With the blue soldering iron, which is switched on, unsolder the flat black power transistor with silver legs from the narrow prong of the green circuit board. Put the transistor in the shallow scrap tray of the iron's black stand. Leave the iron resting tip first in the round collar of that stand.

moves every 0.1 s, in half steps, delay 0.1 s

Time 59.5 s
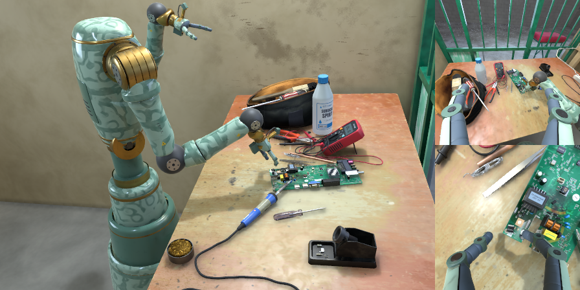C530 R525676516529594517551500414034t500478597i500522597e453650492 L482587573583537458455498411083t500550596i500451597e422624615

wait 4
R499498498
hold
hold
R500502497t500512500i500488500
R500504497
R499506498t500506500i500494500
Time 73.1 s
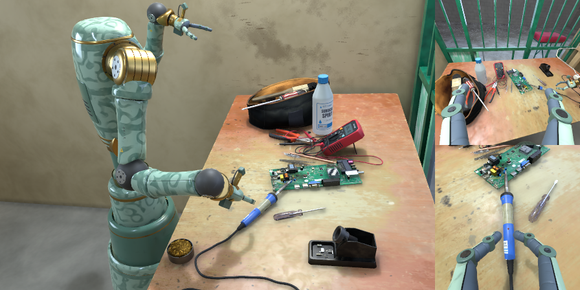C530 R504667460547572551573500432013t500488597i500511597e431646470 L482587573583537458455498411083t500550596i500451597e422624615

R498506501t500488500i500512500
R500516503t500487500i500513500
R501522504
R502524506
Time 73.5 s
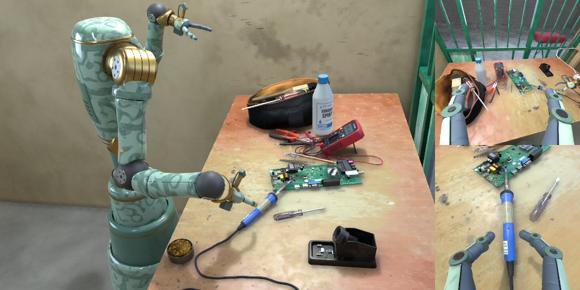C530 R505670461547572551573500432035t500477597i500522597e431646471 L482587573583537458455498411083t500550596i500451597e422624615

R504524507
R504524507
R504526507
R505524509
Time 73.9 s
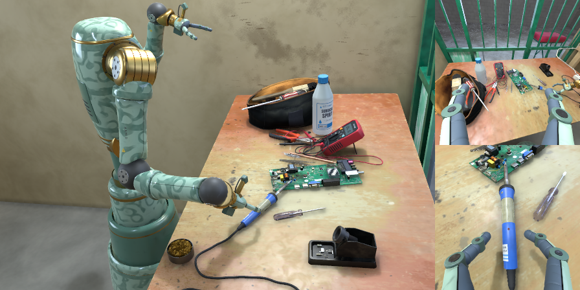C530 R506676462547572551574500432038t500475597i500524597e432647473 L482587573583537458455498411083t500550596i500451597e422624615

R508520509
R508518509
R507516508
R504512507
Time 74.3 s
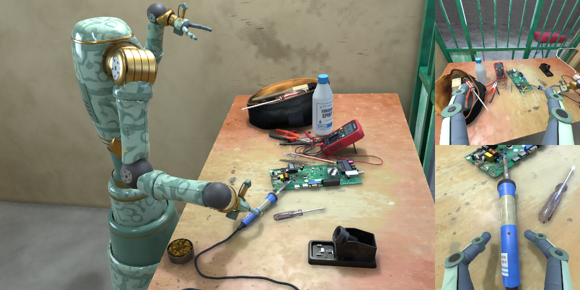C530 R508680464547572551573500432038t500475597i500524597e433648474 L482587573583537458455498411083t500550596i500451597e422624615

R502508506
R503506503
hold
hold
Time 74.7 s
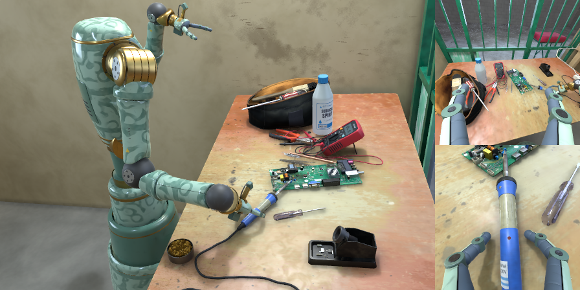C530 R509682465547572551573500432038t500475597i500524597e434648475 L482587573583537458455498411083t500550596i500451597e422624615

hold
Rt500505500i500495500
hold
Rt500505500i500495500
Rt500506500i500495500
Rt500505500i500495500
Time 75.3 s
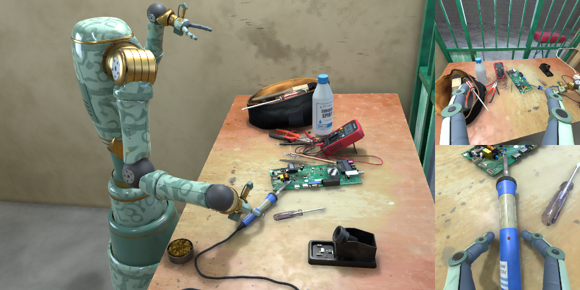C530 R509682465547572551573500432028t500481597i500519597e434648475 L482587573583537458455498411083t500550596i500451597e422624615

Rt500506500i500495500
Rt500506500i500495500
Rt500506500i500495500
Rt500504500i500499500
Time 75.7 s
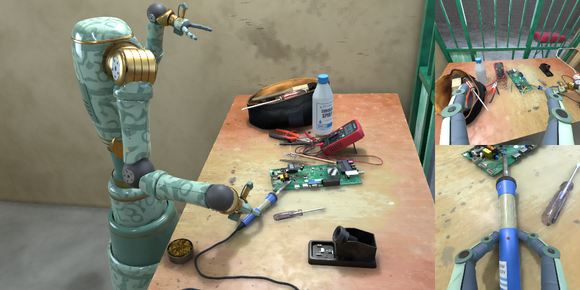C530 R509682465547572551573500432018t500487597i500515597e434648475 L482587573583537458455498411083t500550596i500451597e422624615

Rt500514494i500480491
Rt500525483i500464474
Rt500531473i500459458
R497488500t500530474i500460459
R497468500i500460459
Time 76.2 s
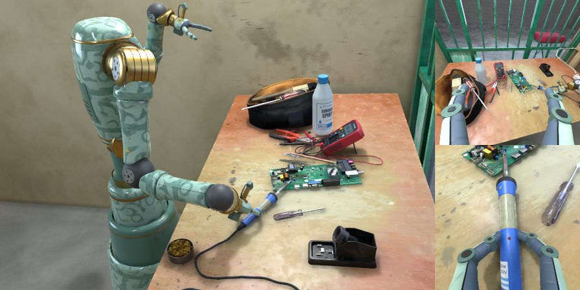C530 R509682465547572551573500432012t500491595i500514596e434648475 L482587573583537458455498411083t500550596i500451597e422624615

R493450492500506503500t500528477
R486440481498516510500i500459458
R482438473496524514500
R479442470495530515500
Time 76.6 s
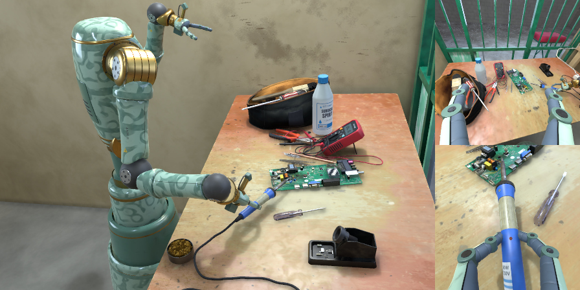C530 R507673463547574548570502428012t500492595i500514596e432647473 L482587573583537458455498411083t500550596i500451597e422624615

R482446470493532517500
R485446471494532518500
R488444471494532518500
R491444474494530518500e511488467
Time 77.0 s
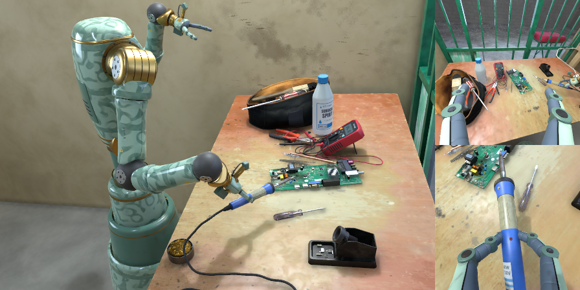C530 R504660456546583532548506413012t500492595i500514596e432646469 L482587573583537458455498411083t500550596i500451597e422624615

R493448474496530517500e506478452
R496450471495532515500e505472445
R497456469493532517500e510468444
R498464464494532518500e511466445
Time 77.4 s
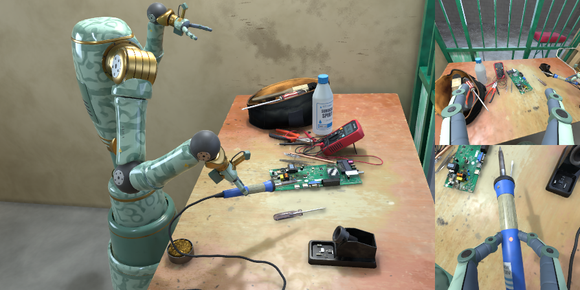C530 R503649449541589517526507404012t500492595i500514596e433640458 L482587573583537458455498411083t500550596i500451597e422624615

R500470460494532518500e514462449
R503474458494532518500e515458450
R507474459496530517500e519456452
R510476462495528515500e519456455
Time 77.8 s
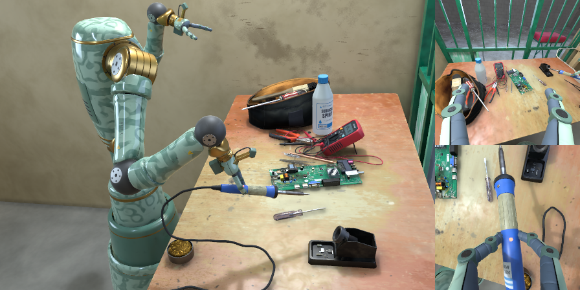C530 R503643440531595505501505400012t500492595i500514596e436631447 L482587573583537458455498411083t500550596i500451597e422624615

R512486468493524514500e521458460
R520498477495520512500t500527478e522462468
R525506486497516508500e522466473
R524512495498510504500e519470479
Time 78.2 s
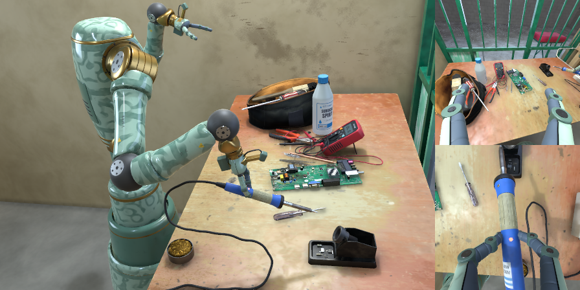C530 R507641434521598497484500401012t500492595i500514596e441623439 L482587573583537458455498411083t500550596i500451597e422624615

R516512500e511480485
R506504500
R500498500500500500500
hold
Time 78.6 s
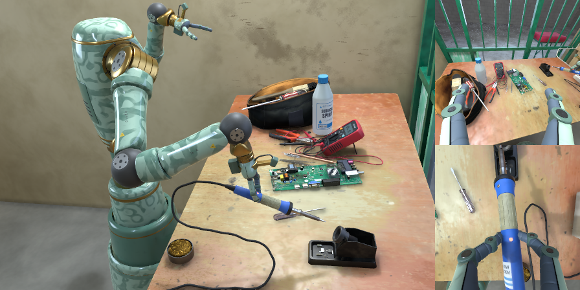C530 R511643434520598496481500402012t500492595i500514596e442620437 L482587573583537458455498411083t500550596i500451597e422624615

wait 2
R496498501
Rt500527479i500460457
R497496503
hold
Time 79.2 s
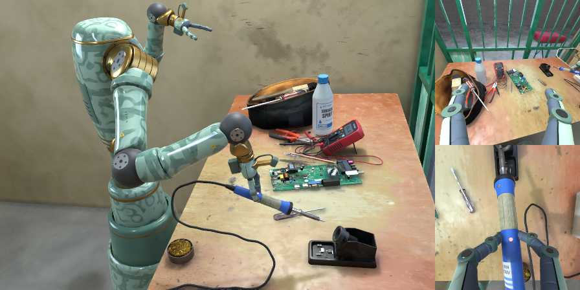C530 R511644434520598496481500402012t500491595i500514596e442620438 L482587573583537458455498411083t500550596i500451597e422624615

hold
hold
R502502499
R507506499500502503500
R511508498500502506500
